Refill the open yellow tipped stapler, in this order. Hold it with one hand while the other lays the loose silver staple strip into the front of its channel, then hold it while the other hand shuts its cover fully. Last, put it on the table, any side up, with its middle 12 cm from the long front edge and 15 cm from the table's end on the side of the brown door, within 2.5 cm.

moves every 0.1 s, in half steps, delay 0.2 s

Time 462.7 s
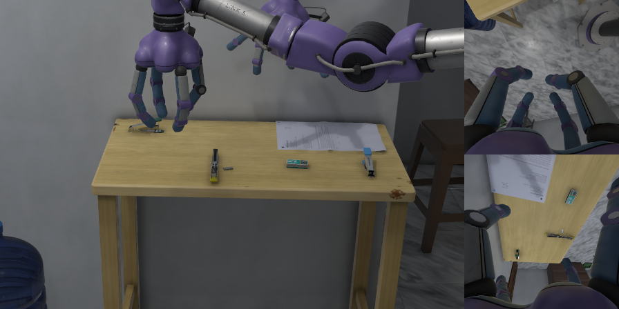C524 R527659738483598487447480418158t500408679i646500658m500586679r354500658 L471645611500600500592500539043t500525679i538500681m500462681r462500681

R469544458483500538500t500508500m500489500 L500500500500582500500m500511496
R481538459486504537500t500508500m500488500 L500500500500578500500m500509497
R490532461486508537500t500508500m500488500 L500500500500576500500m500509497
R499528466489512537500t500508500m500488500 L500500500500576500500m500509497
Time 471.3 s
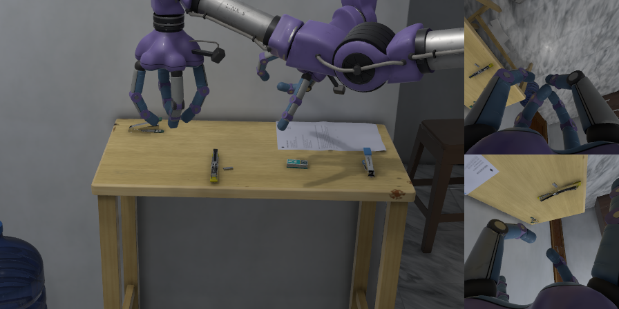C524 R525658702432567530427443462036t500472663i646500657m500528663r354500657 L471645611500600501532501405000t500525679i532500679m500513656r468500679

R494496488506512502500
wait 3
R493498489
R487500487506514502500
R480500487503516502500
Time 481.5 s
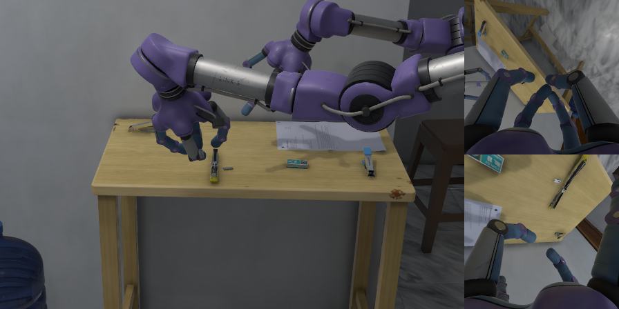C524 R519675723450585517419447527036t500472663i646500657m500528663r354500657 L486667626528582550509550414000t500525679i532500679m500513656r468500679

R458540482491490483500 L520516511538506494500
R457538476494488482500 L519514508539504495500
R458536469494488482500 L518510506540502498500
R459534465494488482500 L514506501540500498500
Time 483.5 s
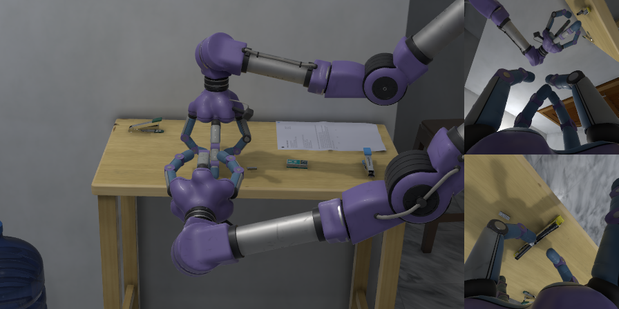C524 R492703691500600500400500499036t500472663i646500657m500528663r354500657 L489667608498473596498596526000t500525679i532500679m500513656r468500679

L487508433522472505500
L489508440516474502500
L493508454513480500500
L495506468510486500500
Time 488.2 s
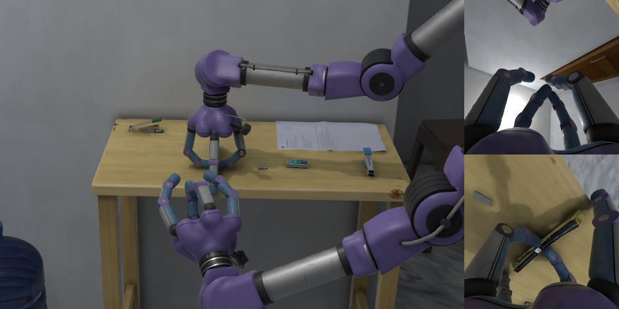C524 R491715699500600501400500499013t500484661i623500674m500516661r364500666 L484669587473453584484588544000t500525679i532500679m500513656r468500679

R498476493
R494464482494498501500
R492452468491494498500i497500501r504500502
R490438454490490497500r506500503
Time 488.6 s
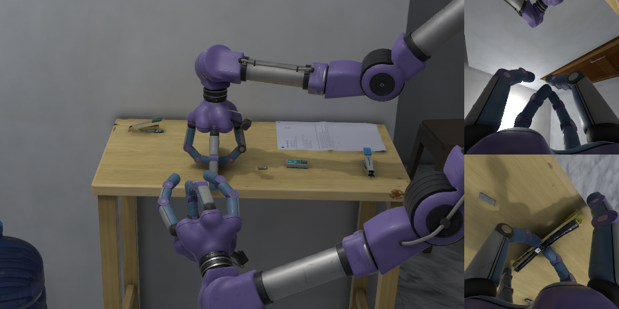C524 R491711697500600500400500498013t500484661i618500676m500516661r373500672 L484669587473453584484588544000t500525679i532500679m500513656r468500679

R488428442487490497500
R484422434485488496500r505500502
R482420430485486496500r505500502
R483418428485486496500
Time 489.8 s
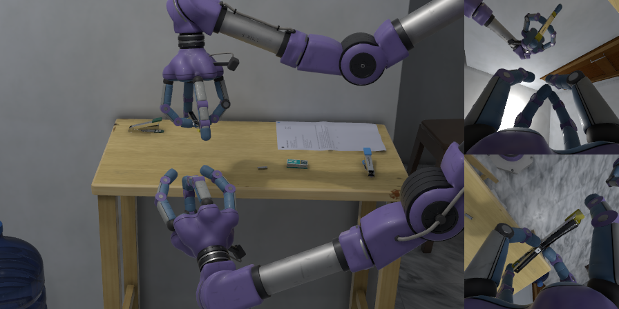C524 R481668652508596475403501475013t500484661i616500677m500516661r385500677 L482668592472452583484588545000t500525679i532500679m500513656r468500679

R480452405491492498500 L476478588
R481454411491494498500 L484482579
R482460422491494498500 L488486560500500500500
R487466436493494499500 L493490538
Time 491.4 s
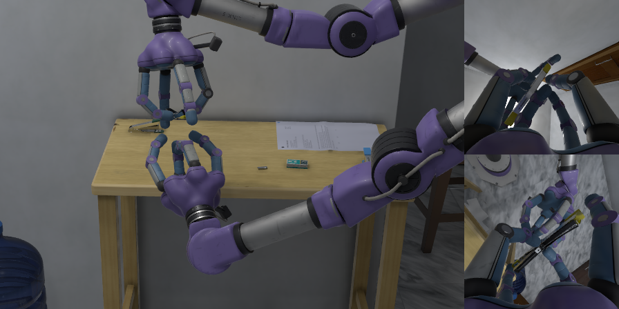C524 R474651619514592462406500466013t500484661i616500677m500516661r385500677 L475661618471450582483587547000t500525679i532500679m500513656r468500679

R500500500497500500500 L494480518
L496480515
L496480512
L497482510
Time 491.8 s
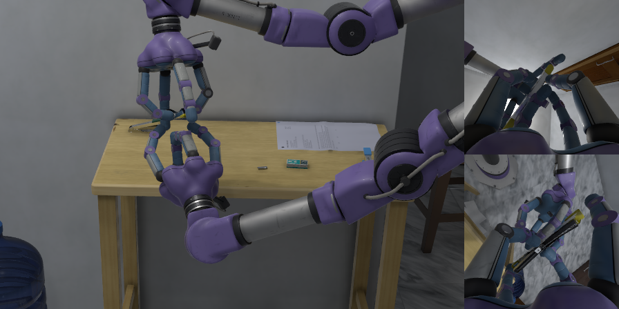C524 R474651619514590459406500466013t500484661i616500677m500516661r385500677 L473657621471450582483587547000t500525679i532500679m500513656r468500679

L495484506
L498486506
L499490504
L499494502
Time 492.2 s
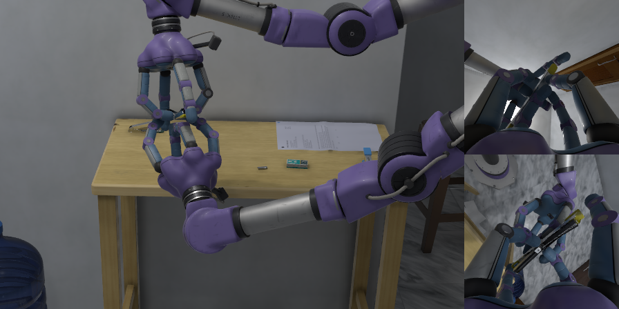C524 R474651619514590459406500466013t500484661i616500677m500516661r385500677 L473653623471450582483587547000t500525679i532500679m500513656r468500679

hold
hold
Lm500499501
hold
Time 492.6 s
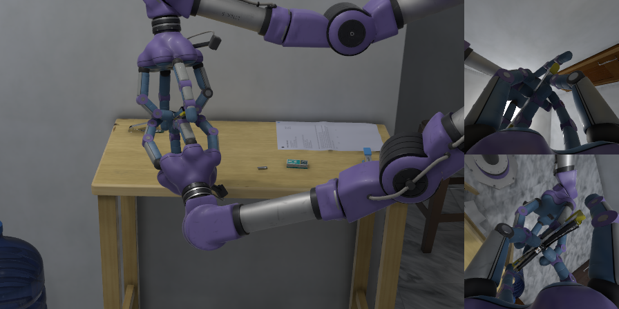C524 R474651619514590459406500466013t500484661i616500677m500516661r385500677 L473652624471450582483587547000t500525679i532500679m500514656r468500679

Lm499498502
L502498501498502499500
L502498501498504499500
Lm500497502
Lm501497503
hold
Lm502497503
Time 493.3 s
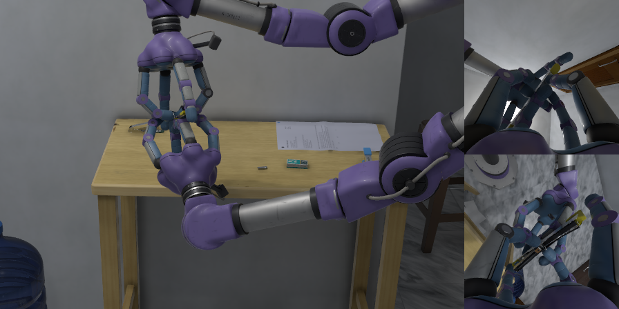C524 R474651619514590459406500466013t500484661i616500677m500516661r385500677 L473652624472451583484587547000t500525679i532500679m499514656r468500679

Li497500500m502498502r503500500
hold
L499500502498500499500m501499501
Li497500500r503500500
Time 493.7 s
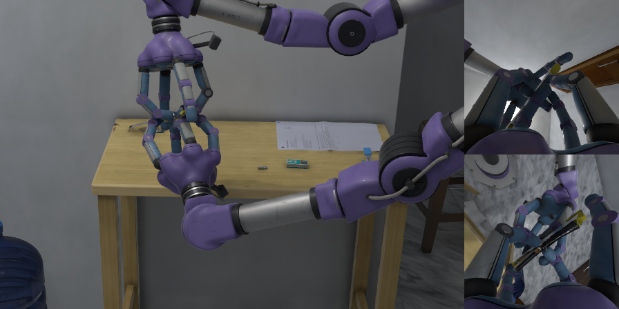C524 R474651619514590459406500466013t500484661i616500677m500516661r385500677 L473652624472451583484587547000t500525679i532500679m500513657r468500679

Lm499499500
Rt500511493m502483488 Li497500500m497499500r503500500
Li497500500m496499500r503500500
hold
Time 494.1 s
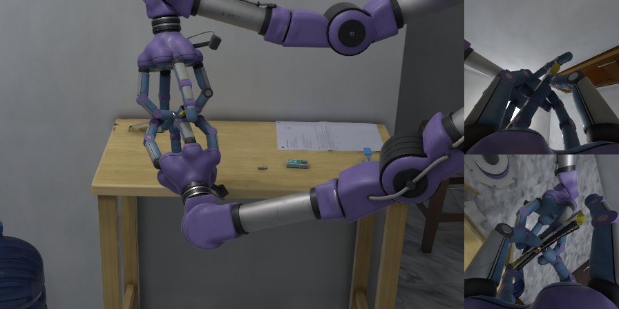C524 R474651619514590459406500466013t500484661i616500677m499516661r385500677 L473652624472451583485587546000t500525679i529500679m501513656r471500679

Li497500500m498499502r503500500
Li497500500m501498502r503500500
Lm503498502
Li497500500m504498502r503500500
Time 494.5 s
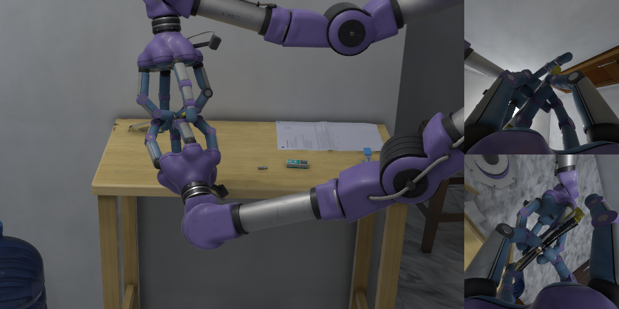C524 R474651619514590459406500466013t500484661i616500677m501516661r385500677 L473652624472451583485587546000t500524678i526500679m498514655r474500679

Rt500511492m499483488 Li497500500m504498503r503500500
hold
Li497500500m501497503r503500500
Li497500500m499497502r503500500
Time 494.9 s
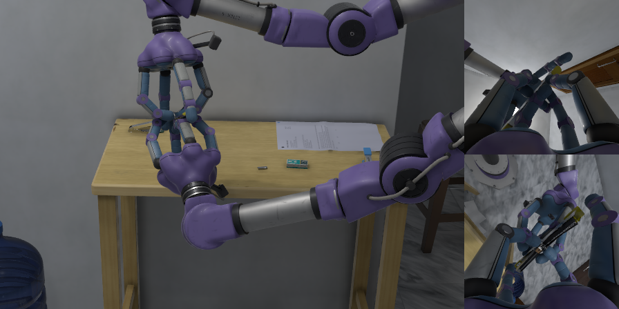C524 R474651619514590459406500466013t500484661i616500677m502516661r385500677 L473652624472451583485587546000t500524678i523500679m501514656r477500679

Lm498497502
Li497500500m496498501r503500500
Li497500500
Lm497498501
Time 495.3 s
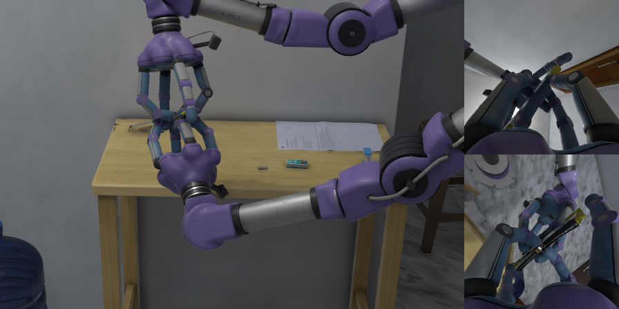C524 R474651619514590459406500466013t500484661i616500677m501516661r385500677 L473652624472451583485587546000t500524678i519500679m501513656r480500680

Li497500500m499498501r503500500
Li497500500m501498502
Lm503498502
Li497500500m504497503r503499500
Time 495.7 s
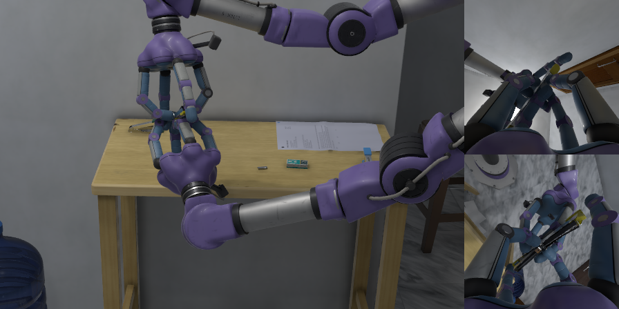C524 R474651619514590459406500466013t500484661i616500677m500516661r385500677 L473652624472451583485587546000t500524678i516500680m498514655r481500680

hold
hold
hold
hold
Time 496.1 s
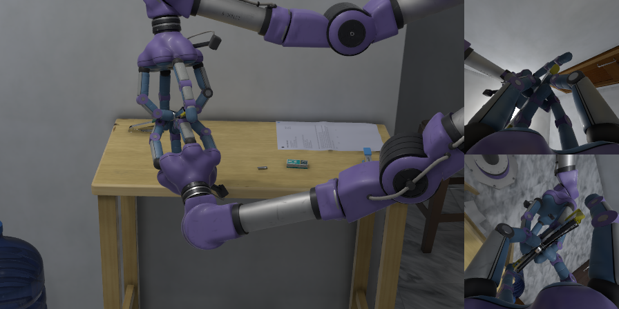C524 R474651619514590459406500466013t500484661i616500677m500516661r385500677 L473652624472451583485587546000t500524678i516500681m501513656r482500682

Rt500510492m500485489
Rt500505497m500493496
Rt500499500m500500501
Rt500497500m500502500
Rt500495500m500504499
Rt500490500i511500494m500510499r489500494
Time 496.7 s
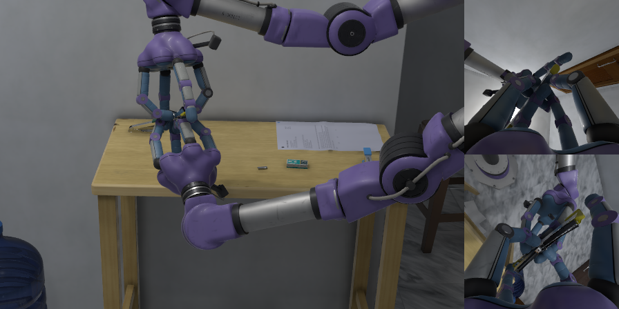C524 R474651619514590459406500466014t500483661i616500677m500517662r385500677 L473652624472451583485587546000t500524678i515500681m502513656r482499682

Rt500490501i517500491m500512501r481500490 Li496500498m497501499r506501497
Rt500494501i517500490m500508502r476500485 Li494500497m496503498
Ri516500490m500503502r483500488 Lr506502497
Ri513500490r488500491 Lt500499500m497502499r506501497
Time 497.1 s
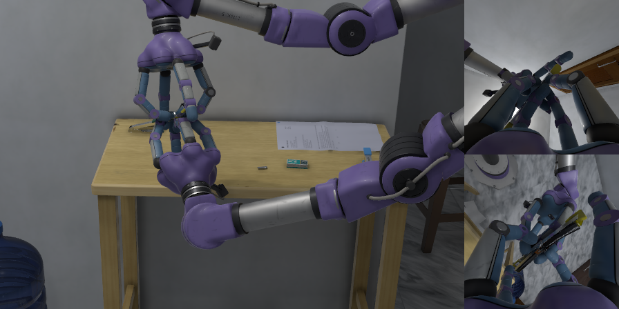C524 R474651619514590459406500466032t500474662i624500673m500525661r376500673 L473652624472451583485587546000t500524678i515500681m502512657r482500681

Ri511500492r492500494 Lt500500501i494501497m499501500
Ri508500494r495500496 Lm501499501r506499497
Rr498500498
hold
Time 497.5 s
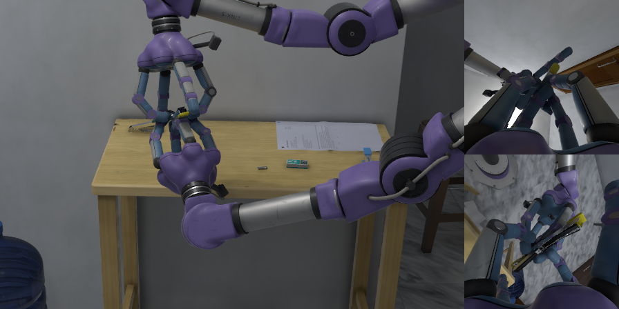C524 R474651619514590459406500466037t500472662i641500661m500528663r356500660 L473652624472451583485587546000t500524679i515500680m498515655r483501681

R499496502
R499490504
R498484506
R497476510i501500499
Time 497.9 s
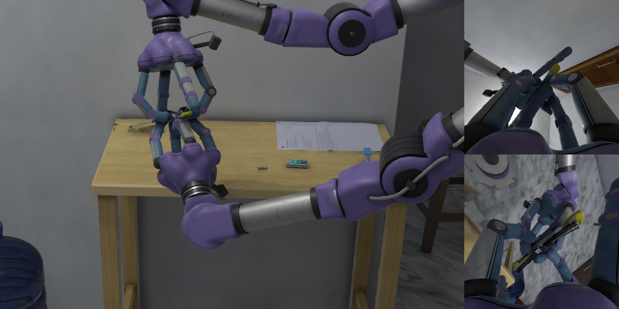C524 R474650619514590459406500466037t500472662i645500658m500528663r354500658 L473652624472451583485587546000t500525679i515500680m499515655r483501681

R495470516
R495468516
R494472513
R497478508i502500498
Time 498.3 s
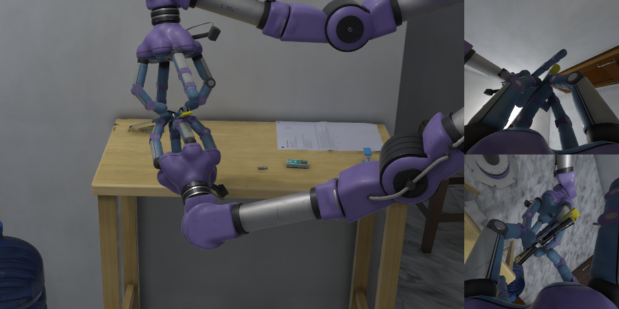C524 R473646621514590459406500466037t500472662i645500659m500528663r354500658 L473652624472451583485587546000t500525679i515500680m499515655r483501681

R498486506
hold
hold
R500500500
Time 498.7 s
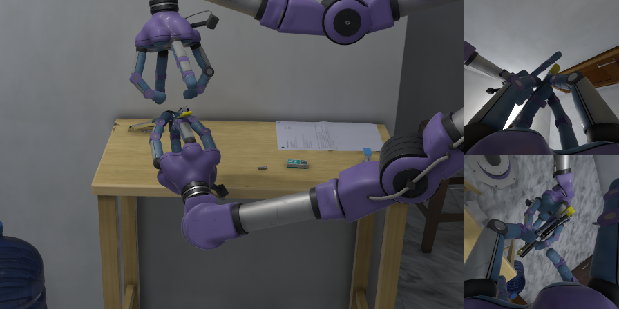C524 R473641623514590459406500466037t500472662i644500659m500528663r354500658 L473652624472451583485587546000t500525679i515500680m499515655r483501681

hold
hold
R501504506
R502508514502500501500
R504514531503500502500
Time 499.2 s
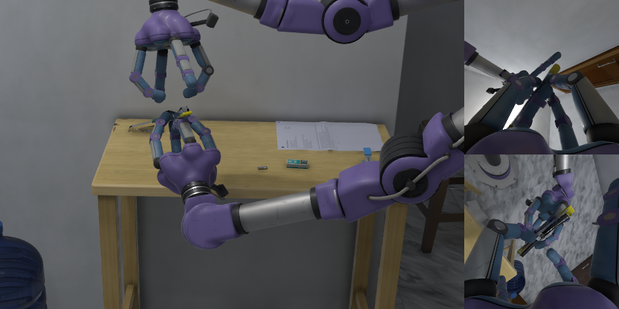C524 R473641623514590459406500466037t500472662i644500659m500528663r354500658 L473652624472451583485587546000t500525679i515500680m499515655r483501681

R504522547506500505500
R508532567508502506500
R513540584509502507500
R519542592514500508500
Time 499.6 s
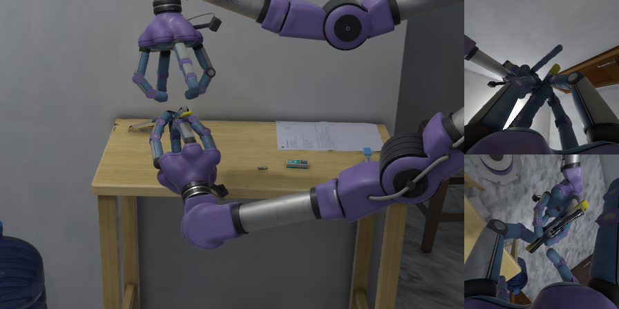C524 R473644631512592462406498466037t500472662i644500659m500528663r354500658 L473652624472451583485587546000t500525679i515500680m499515655r483501681

R524544595517500508500
R529544592515500507500
R535548589515502504500
R541554581513502503500
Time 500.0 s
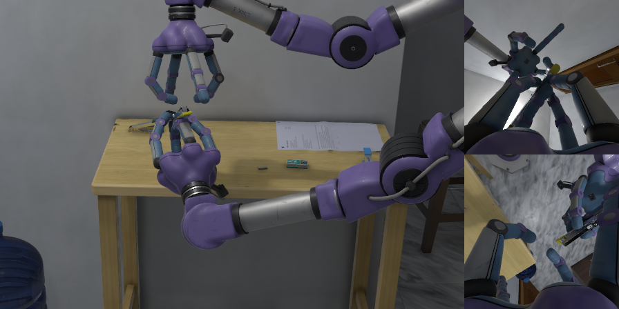C524 R477653651505596471406495467037t500472662i644500659m500528663r354500658 L473652624472451583485587546000t500525679i515500680m499515655r483501681

R544562573512504501500
R546570567508506499500
R550574563508508499500
R555574559508508499500
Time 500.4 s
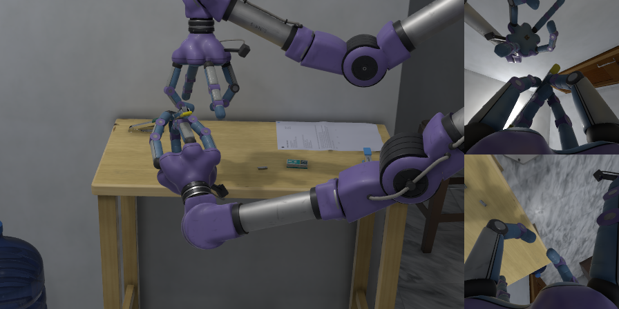C524 R486666668502598480405496469037t500472662i644500659m500528663r354500658 L473652624472451583485587546000t500525679i515500680m499515655r483501681

R559572557508508499500
R562568557508506499500
R566566555510506500500
R569562555510504500500
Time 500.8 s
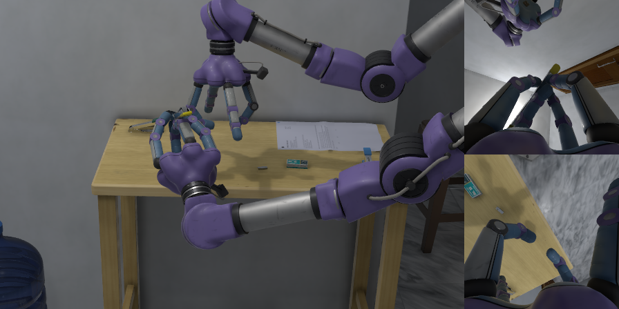C524 R498681681502599485403498474037t500472662i644500659m500528663r354500658 L473652624472451583485587546000t500525679i515500680m499515655r483501681

R573560553512502502500
R571556549512500501500
R566550542510500500500
R552544534508500499500
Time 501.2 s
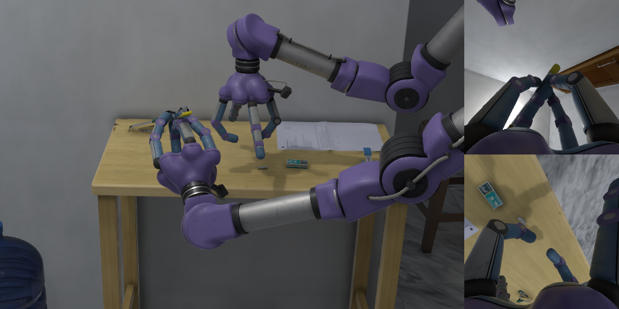C524 R513694693500600493403499476037t500472662i644500659m500528663r354500658 L473652624472451583485587546000t500525679i515500680m499515655r483501681

R540540524508498499500
R524536514
R511534506
R503528502
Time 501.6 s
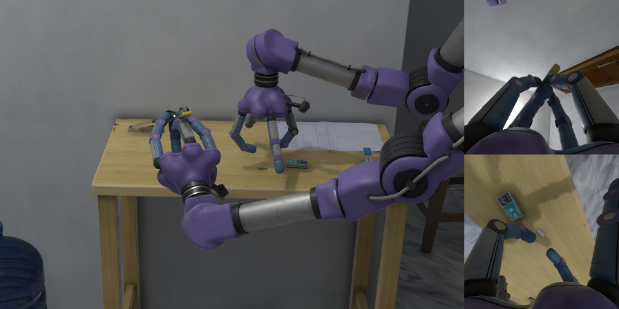C524 R523703700500600500403500475037t500472662i644500659m500528663r354500658 L473652624472451583485587546000t500525679i515500680m499515655r483501681

R500522500
R500514500
R498508499
hold
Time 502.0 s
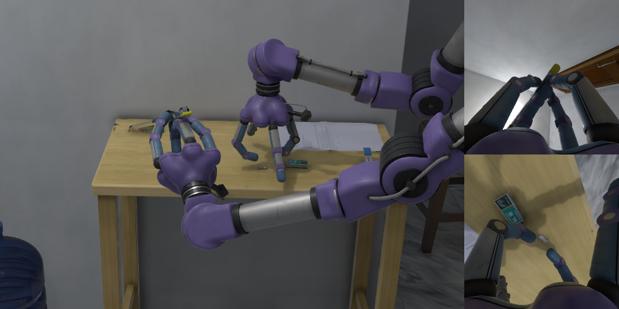C524 R524709700500600500403500475037t500472662i644500659m500528663r354500658 L473652624472451583485587546000t500525679i515500680m499515655r483501681

R500502500
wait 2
Rt500502501i502500498m500497500
R498502499t500501499m500497498
R498504499t500506497i499500501m500491495r505500504
R498506499500502500500t500502499i502500498m500497498r501500500
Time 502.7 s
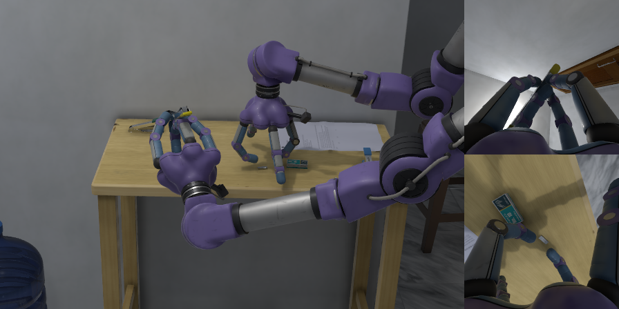C524 R524710700500600500403500475036t500472663i644500660m500528663r354500658 L473652624472451583485587546000t500525679i515500680m499515655r483501681

R497506500t500505497i499500500m500493496r505500504
R496508499t500498502i503500497m500503503r497500497
R496510499t500501500i502500498m500498500r499500500
R498510499t500498503i503500497m500504504r496500497
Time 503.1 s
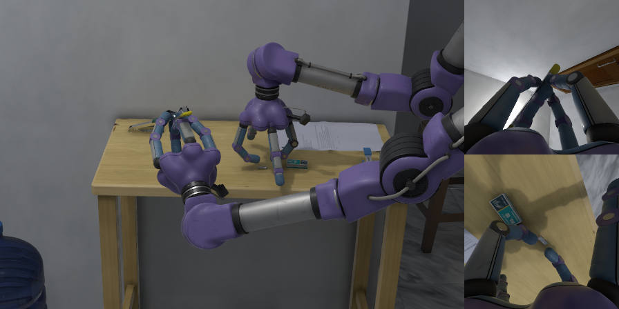C524 R523711700500600500403500476026t500476661i642500661m500522660r357500660 L473652624472451583485587546000t500525679i515500680m499515655r483501681

R498510499i503500497m500503502
R500510500
R500508500i507500494
R500508500
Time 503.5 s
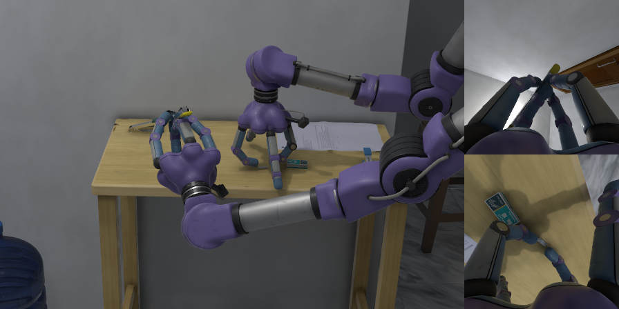C524 R523713700500600500403500476028t500475663i639500664m500523662r355500658 L473652624472451583485587546000t500525679i515500680m499515655r483501681

hold
R500502500i504500496r497500497
hold
Ri502500498
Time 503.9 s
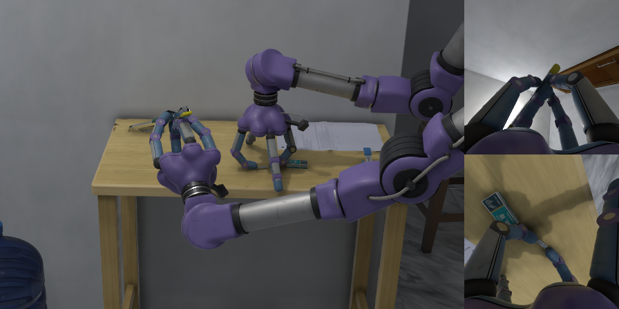C524 R523715700500600500403500476030t500475663i644500660m500525663r356500660 L473652624472451583485587546000t500525679i515500680m499515655r483501681

Ri504500496
hold
Rt500505500i503500497m500495500r498500498
hold
Rt500505500m500495500
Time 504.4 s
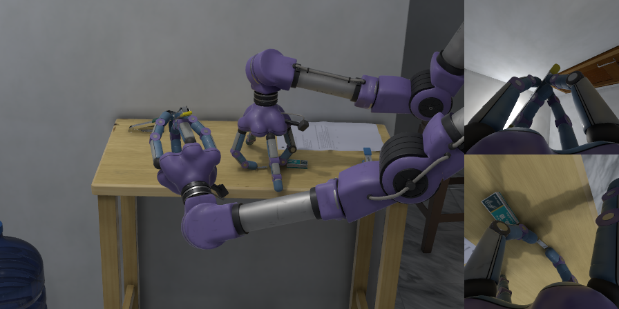C524 R523715700500600500403500476030t500475663i643500660m500525663r356500660 L473652624472451583485587546000t500525679i515500680m499515655r483501681

Rt500505500m500495500
Rt500505500m500495500
Rt500505500m500495500
R500502500t500502498i503500497m500497497
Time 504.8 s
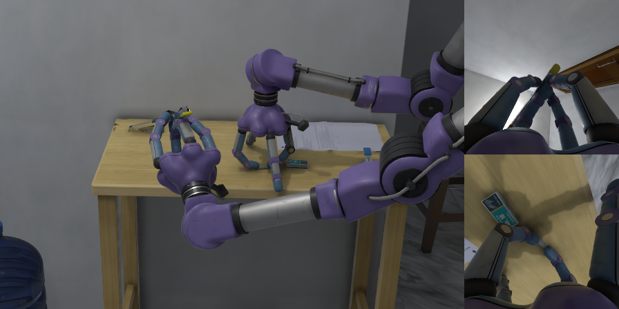C524 R523715700500600500403500476018t500481664i642500661m500519663r357500661 L473652624472451583485587546000t500525679i515500680m499515655r483501681

Rt500504496i499500501m500494495r501500501
Ri496500503m500494494r505500504
Ri494500505r507500506
Rt500503497i494500505m500494496r507500505
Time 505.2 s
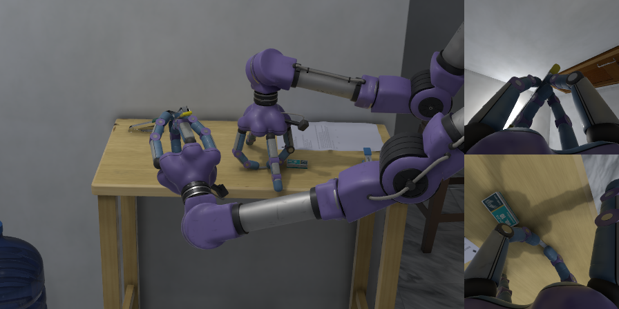C524 R523715700500600500403500476018t500482664i641500662m500519664r358500661 L473652624472451583485587546000t500525679i515500680m499515655r483501681

Ri493500505r506500505
Ri496500503r505500504
Ri497500502r506500504
Ri497500502r503500502
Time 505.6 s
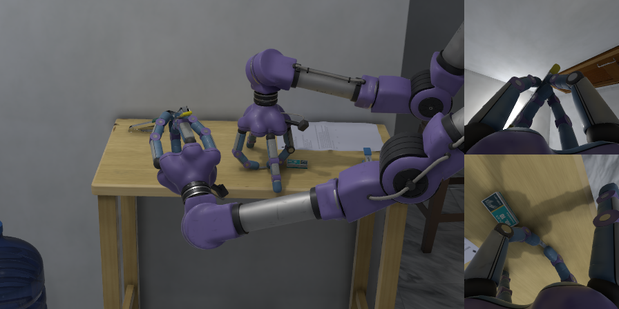C524 R523715700500600500403500476018t500482663i633500668m500519663r365500667 L473652624472451583485587546000t500525679i515500680m499515655r483501681

R500500500i498500501
R501500498i498500501
R501498498i498500501
R500494500i496500502
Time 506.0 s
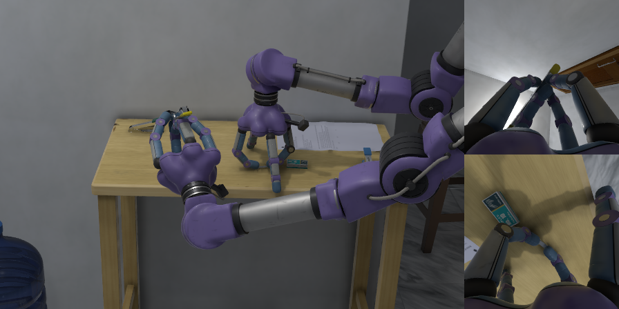C524 R523714700500600501403500476018t500482663i630500670m500519663r369500669 L473652624472451583485587546000t500525679i515500680m499515655r483501681

R500490500
R500488500i496500502
R500484500i496500502
R499480502
